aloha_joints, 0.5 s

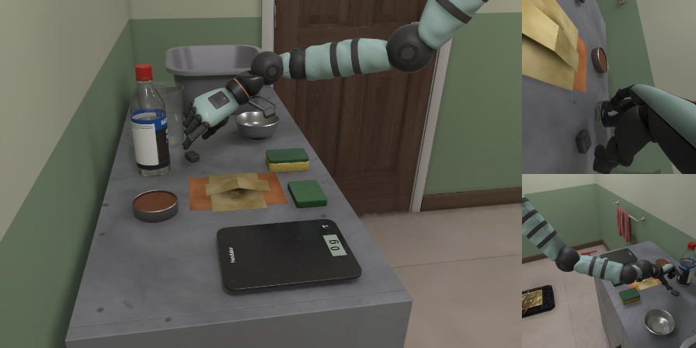R joints 52 27 59 -41 -31 -52, 525 -404 63, 37 -51 -78, 88 47 11, 40, tips 15 9 118, 24 84 119, 5 44 74, -11 40 66, -27 38 59. Torso joints 414. Base. Camera 880 544 480, -44 -78 -45, -87 49 1
[0.901, 0.469, 1.029, -0.720, -0.536, -0.900, 0.42, 0.015, 0.009, 0.118, 0.024, 0.084, 0.119, 0.005, 0.044, 0.074, -0.011, 0.040, 0.066, -0.027, 0.038, 0.059, 0.414, 0.000, 0.000, 0.000]

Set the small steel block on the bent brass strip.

[0.871, 0.518, 0.897, -0.523, -0.458, -0.936, 0.42, 0.015, 0.009, 0.118, 0.024, 0.084, 0.119, 0.005, 0.044, 0.073, -0.011, 0.040, 0.066, -0.027, 0.038, 0.059, 0.414, 0.000, 0.000, 0.000]
